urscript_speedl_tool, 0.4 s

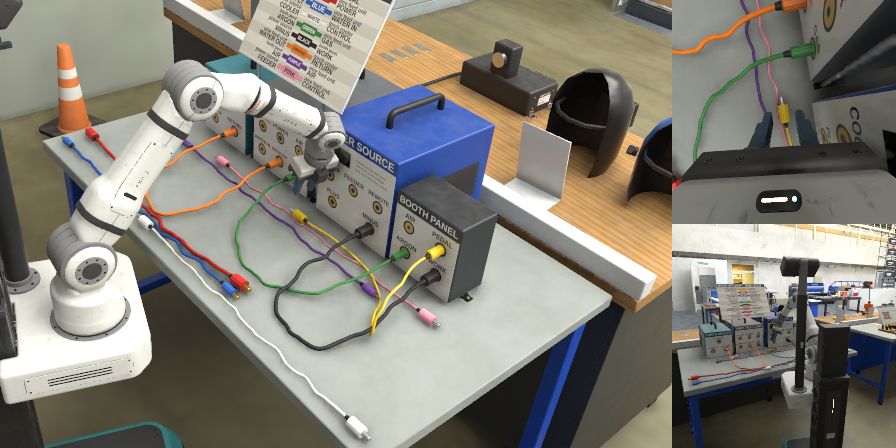R -3 1058 1611, -22 92 32, 82 0 57, 32. Base. Camera 1162, 4 59 81, 100 -7 0

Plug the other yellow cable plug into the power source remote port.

speedl(in_tool([0.038, -0.002, 0.033, -0.04, 0.01, -0.08]), a=5)
rq_move(254)
set_base([0.000, 0.000, 0.000])
